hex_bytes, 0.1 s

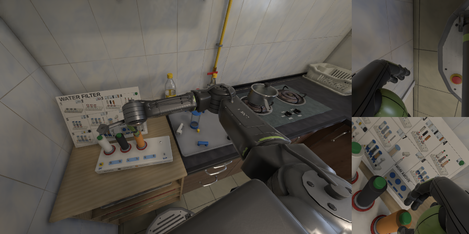R -194 444 348, 1 100 2, -54 -1 84, 36, tips 15 21 124, 24 72 126, 6 72 126, -10 41 64, -22 40 57. L -235 957 -185, 54 61 -59, 69 -71 -10, 96, tips 15 12 123, 21 -106 124, 4 -106 125, -13 -107 122, -28 -104 102. Base. Head -25 45. Camera 1444, 0 71 71, 100 0 0

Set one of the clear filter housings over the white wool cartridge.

7D280D7978008008004158007D980080082180180082A8018008008007FD7FE814800800800800800800000800800800800800800800800800800800800800800800800800800800800
